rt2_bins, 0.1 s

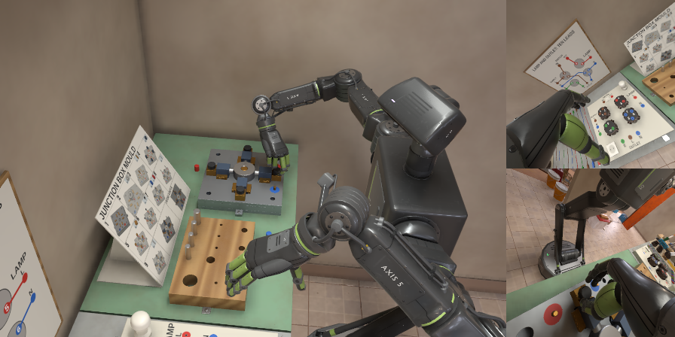R 351 -396 95, 0 1 -100, -56 83 1, 31, tips 15 25 124, 23 71 125, 6 71 125, -10 40 66, -21 39 59. L 352 389 471, 0 0 -100, -100 0 0, 96, tips 15 12 123, 21 -106 124, 4 -106 125, -13 -107 122, -28 -104 102. Base. Camera 349 936 1173, 5 -77 -63, -100 -9 3

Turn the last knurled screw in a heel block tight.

0 128 127 128 128 126 154 163 128 128 128 128 128 128 128 128 128 128 128 128 128 128 128 128 128 128 128 128 128 0 128 128 128 128 128 128 128 128 128 128 128 128 128 128 128 128 128 128
